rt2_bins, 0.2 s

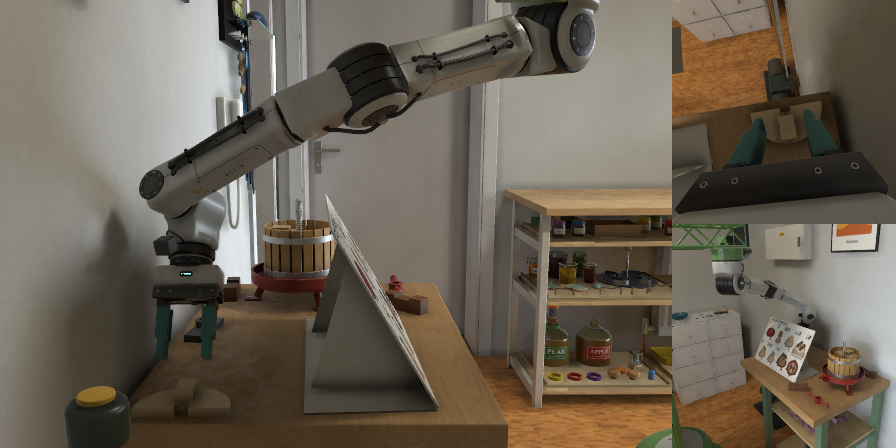R 906 215 85, -1 51 -86, 100 1 0, 53. Base. Camera 671 1057 410, 2 -99 -17, -100 -1 -1

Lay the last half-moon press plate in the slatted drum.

0 128 128 123 128 128 128 111 128 128 128
